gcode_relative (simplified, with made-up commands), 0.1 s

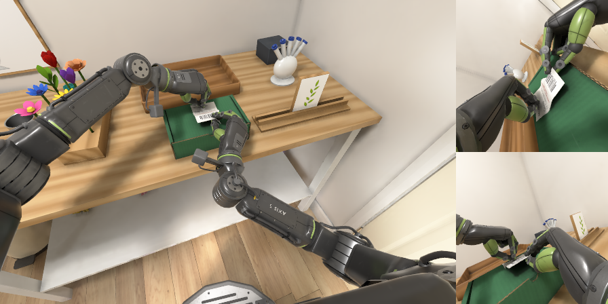R 547 -75 892, 91 31 -27, 41 -74 52, 0, tips 15 41 124, 24 50 125, 6 53 125, -10 43 56, -22 41 51. L 634 -42 886, 37 -21 -90, -5 97 -24, 0, tips 14 -43 121, 23 -49 125, 5 -51 125, -10 -41 61, -22 -40 54. Base. Camera 97 -16 1286, 63 -13 -77, -20 -98 0

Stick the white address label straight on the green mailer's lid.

T1 G91 G1 X0.4 Y-0.6 Z-0.2 A0.0 B0.0 C0.5 S0.4
